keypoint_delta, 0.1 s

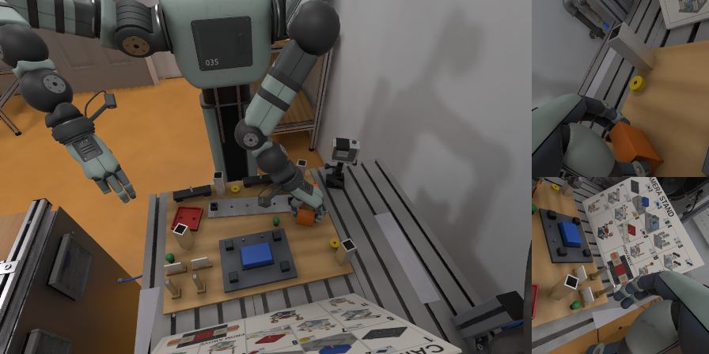R -295 419 344, 0 100 0, 67 0 -74, 55, tips 13 6 105, 20 73 106, 5 73 105, -8 34 55. L 102 590 383, 0 100 -1, -97 0 23, 39, tips 12 -13 104, 19 -64 105, 5 -64 105, -9 -36 46. Base. Camera 635, 0 75 66, 100 0 0

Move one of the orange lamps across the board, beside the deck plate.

R513518487501500489498500513t500506500i500494500m500493500r500500500 L500500500513500497486500504t500499500i500501500m500501500r500500500 B500500500
